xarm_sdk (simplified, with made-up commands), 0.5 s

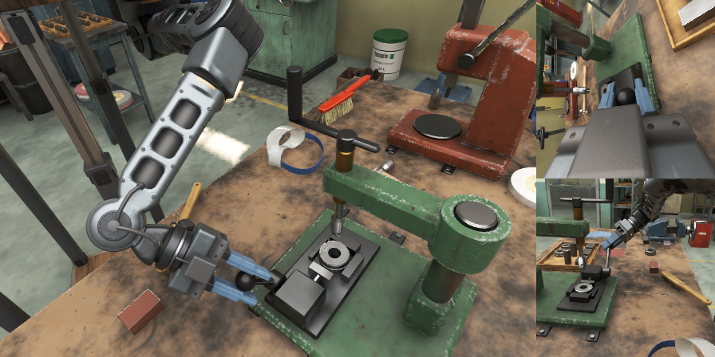R 312 -689 964, 71 -43 -56, -71 -38 -60, 33. Camera 262 -960 1427, 23 71 -66, 93 -37 -7
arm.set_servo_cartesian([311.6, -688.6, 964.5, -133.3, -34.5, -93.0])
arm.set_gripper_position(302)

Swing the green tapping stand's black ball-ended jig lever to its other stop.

arm.set_servo_cartesian([323.1, -683.4, 972.1, -140.5, -38.0, -88.7])
arm.set_gripper_position(2)
